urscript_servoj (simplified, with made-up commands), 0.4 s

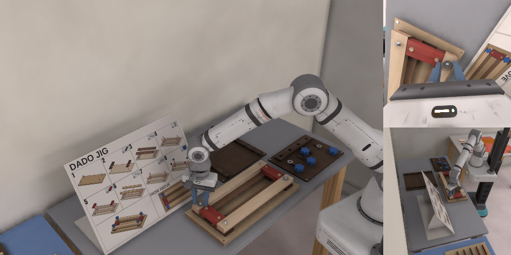R joints -56 42 86 0 53 104, 403 505 917, 0 0 -100, 74 67 0, 29. Torso joints 492. Base. Camera -525 1032 1922, 73 -40 -55, -50 -87 -4
servoj([-0.9756, 0.7262, 1.4986, -0.0037, 0.9182, 1.8147])
rq_move(188)
set_torso([0.492])
set_base([0.000, 0.000, 0.0000])

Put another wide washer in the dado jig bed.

servoj([-0.9755, 0.7217, 1.4979, -0.0036, 0.9238, 1.8146])
rq_move(170)
